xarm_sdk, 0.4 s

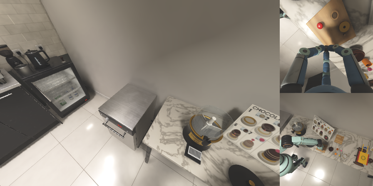R 341 -473 100, 0 0 -100, 40 -92 0, 9, tips 0 -13 146, 11 6 147, -11 6 146. Base. Camera 44 253 744, 63 38 -68, 52 -86 0
arm.set_servo_cartesian([341.0, -473.5, 100.5, 179.9, 0.1, 23.5])
arm.set_gripper_position(55)
arm.move_thumb(0.0, -13.1, 146.2)
arm.move_index(10.9, 6.3, 146.6)
arm.move_middle(-10.6, 6.0, 146.4)
base.move(0.0, 0.0, 0.0)

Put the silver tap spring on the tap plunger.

arm.set_servo_cartesian([349.7, -371.3, 155.3, 180.5, 0.1, 36.2])
arm.set_gripper_position(0)
arm.move_thumb(0.0, -2.9, 140.9)
arm.move_index(-2.1, -1.3, 139.0)
arm.move_middle(2.0, -1.0, 139.1)
base.move(0.0, 0.2, 0.0)
